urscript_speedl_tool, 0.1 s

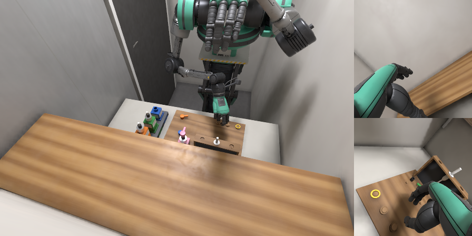R 184 764 577, 0 100 -3, 13 -3 -99, 34, tips 14 22 125, 24 71 126, 6 71 126, -10 40 66, -22 39 59. L 71 230 394, -14 87 -48, 24 50 83, 96, tips 15 12 123, 21 -106 124, 4 -106 125, -13 -107 122, -28 -104 102. Base. Camera 855, -6 78 62, 100 8 0

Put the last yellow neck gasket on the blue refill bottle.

speedl(in_tool([0.204, 0.041, 0.063, 0.10, 0.03, -0.56]), a=5) # right
rq_move(164) # right
set_thumb([0.000, 0.000, 0.000]) # right
set_index([0.000, 0.000, 0.000]) # right
set_middle([0.000, 0.000, 0.000]) # right
set_ring([0.000, 0.000, 0.000]) # right
set_little([0.000, 0.000, 0.000]) # right
speedl(in_tool([0.000, 0.000, 0.000, 0.00, 0.00, 0.00]), a=5) # left
rq_move(0) # left
set_thumb([0.000, 0.000, 0.000]) # left
set_index([0.000, 0.000, 0.000]) # left
set_middle([0.000, 0.000, 0.000]) # left
set_ring([0.000, 0.000, 0.000]) # left
set_little([0.000, 0.000, 0.000]) # left
set_base([0.000, 0.000, 0.00])
